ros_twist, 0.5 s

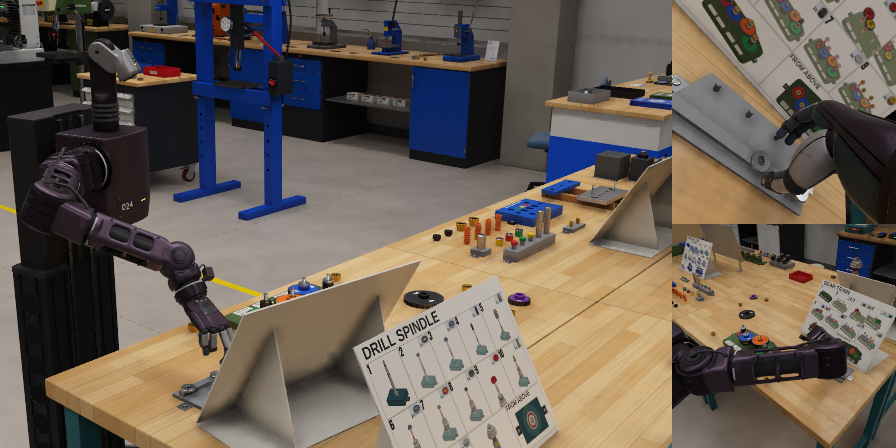R 554 -327 923, 0 -1 -100, 96 -27 0, 42, tips 13 12 104, 20 66 105, 5 67 105, -8 33 55, -18 33 50. Base. Camera 1416 -1662 1671, -40 87 -29, 91 42 2

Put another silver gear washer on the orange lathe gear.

twist: {linear: {x: 0.001, y: 0.000, z: -0.009}, angular: {x: 0.00, y: 0.01, z: 0.00}}
gripper: {position: 0.042}
thumb: {thumb_x: 0.000, thumb_y: 0.000, thumb_z: 0.000}
index: {index_x: 0.000, index_y: 0.000, index_z: 0.000}
middle: {middle_x: 0.000, middle_y: 0.000, middle_z: 0.000}
ring: {ring_x: 0.000, ring_y: 0.000, ring_z: 0.000}
little: {little_x: 0.000, little_y: 0.000, little_z: 0.000}
cmd_vel: {linear: {x: 0.000, y: 0.000}, angular: {z: 0.000}}
